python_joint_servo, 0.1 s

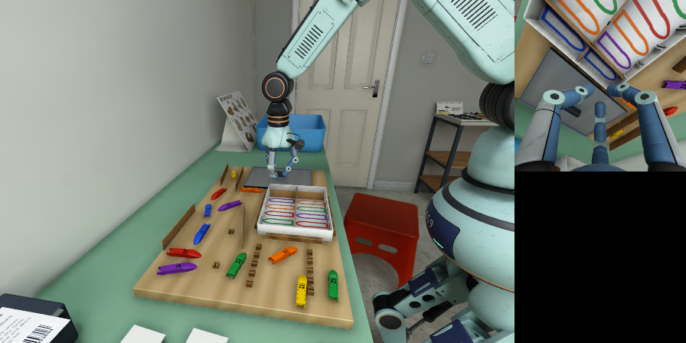R joints 8 30 103 -4 38 -22, 473 -86 892, 0 -6 -100, 96 29 -2, 24, tips 0 -20 147, 17 10 146, -18 10 147. Torso joints 274. Base. Camera 378 592 1181, 21 -90 -39, -97 -22 -2
arm.servo_j([0.141, 0.527, 1.806, -0.071, 0.667, -0.377])
arm.gripper.move(0.024)
arm.move_thumb(0.000, -0.020, 0.147)
arm.move_index(0.017, 0.010, 0.146)
arm.move_middle(-0.018, 0.010, 0.147)
torso.move(0.274)
base.move(0.000, 0.000, 0.000)

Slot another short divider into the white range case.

arm.servo_j([0.152, 0.554, 1.751, -0.054, 0.689, -0.062])
